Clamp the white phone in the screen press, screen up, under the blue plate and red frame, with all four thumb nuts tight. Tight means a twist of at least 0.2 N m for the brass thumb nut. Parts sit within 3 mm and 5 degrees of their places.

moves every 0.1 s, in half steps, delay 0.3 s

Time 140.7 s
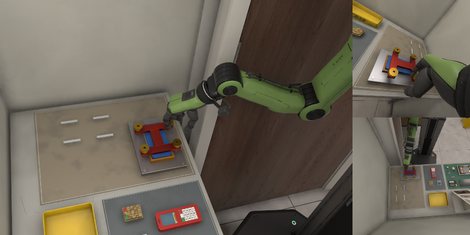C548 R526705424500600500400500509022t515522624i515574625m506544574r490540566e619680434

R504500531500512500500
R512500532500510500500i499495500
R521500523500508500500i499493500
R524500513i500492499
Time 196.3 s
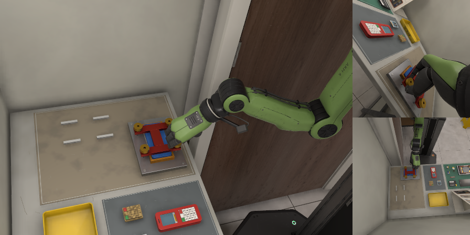C548 R525706409481594527415498447012t515528624i515566626m507544574r490540566e623681419

R500500504486518494500t502526491i504476490m500500497r500500497
R498498505476532487500t503527490i505474489m500500497r500500497
R498498505470540488500m500500497r500500497
R498498505469544491500i505474489m500500497r500500497
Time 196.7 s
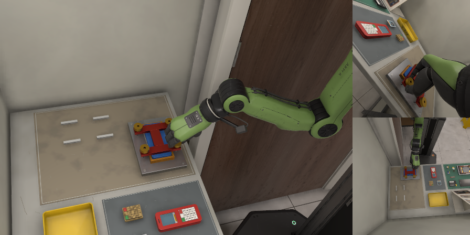C548 R525706409481595525413496450010t515529624i515564625m507544573r490540566e623681419

R499498507468544494500m500500497r500500497
R500498509469546495500t508526490m500500497r500500497
R503500510468546498500
R504500509469544500500t510526490m500500497r500501497
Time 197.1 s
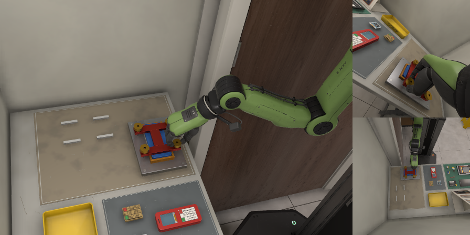C548 R525706409494600507402496480008t511530623i515563625m507544569r490540561e620680422

R505500511468544503500
R507502510469542504500t514525491m500500497
R506500508479526504500m500501498r500501499
R505500506492512502500t517525491
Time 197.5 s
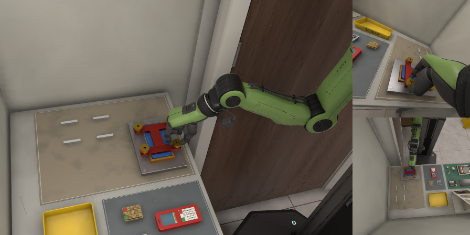C548 R525706409494599485401496512007t507531623i516563625m507544565r490541557e623681425

hold
Rt513523491r500502499
Rt509517494i503480493r500501500
R499498494499502498500t503506498i501493498
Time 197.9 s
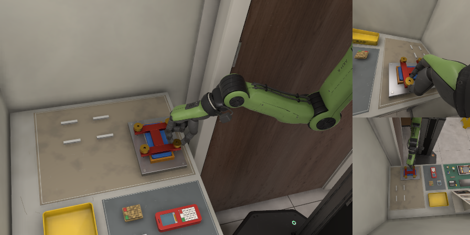C548 R526706411489596475404496528006t511533623i516563625m507545563r490542556e625681426

R498496492500498496500t500499500i500501500r500499501
R496494488519474493500t500498500i500502500r500499500
R496492487539448494500t501497500i500502500
R496494488549434496500t502496500i501502500
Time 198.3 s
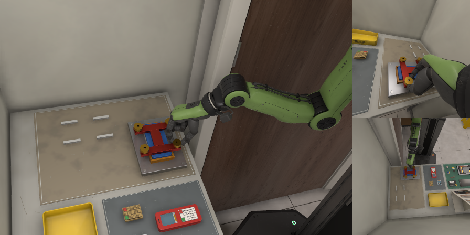C548 R526706411490596474404497528007t510533623i515564625m507545563r490543556e624681426

R500498491549430500500t504493501i500504500m500499505r500499504
R503500492548430507500t504494501m500499506r500499505
R506502490547432514500i499502500m500500506r500500507
R507502492547434523500m499500506r500499506
